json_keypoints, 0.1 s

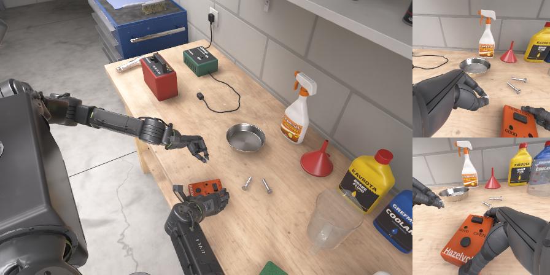R 453 62 18, 23 67 -71, 95 -30 2, 81, tips 16 -20 98, 19 99 98, 4 99 100, -9 98 98, -24 90 84. L 496 155 79, 25 -62 -75, -92 -38 0, 0, tips 13 -33 105, 14 -45 106, 5 -38 52, -9 -36 47, -18 -35 43. Camera 203 -371 794, 35 61 -71, 87 -49 0
{"right": {"points": [425.4, -18.1, 103.1, 404.6, 77.5, 17.3, 500.6, 47.5, 19.6], "thumb": [15.6, -19.5, 98.4], "index": [18.9, 98.7, 98.4], "middle": [4.4, 98.7, 99.9], "ring": [-9.3, 98.3, 97.6], "little": [-23.8, 90.4, 83.7]}, "left": {"points": [465.9, 228.7, 168.6, 487.2, 151.0, 79.1, 505.7, 158.7, 79.1], "thumb": [12.9, -33.3, 104.5], "index": [14.3, -45.1, 105.8], "middle": [5.4, -38.0, 52.4], "ring": [-8.9, -35.8, 47.1], "little": [-18.4, -35.4, 43.0]}}

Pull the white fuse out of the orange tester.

{"right": {"points": [425.8, -17.7, 98.7, 404.8, 77.9, 12.9, 500.7, 47.6, 14.8], "thumb": [8.8, 13.6, 105.4], "index": [16.8, 78.0, 104.3], "middle": [4.2, 86.9, 101.8], "ring": [-8.5, 85.5, 101.6], "little": [-23.8, 90.3, 83.8]}, "left": {"points": [455.3, 239.8, 159.8, 491.0, 167.5, 70.4, 507.6, 178.5, 70.3], "thumb": [14.9, -42.7, 101.4], "index": [15.7, -34.3, 101.9], "middle": [5.4, -38.0, 52.3], "ring": [-9.0, -36.0, 46.8], "little": [-18.1, -35.4, 43.1]}}
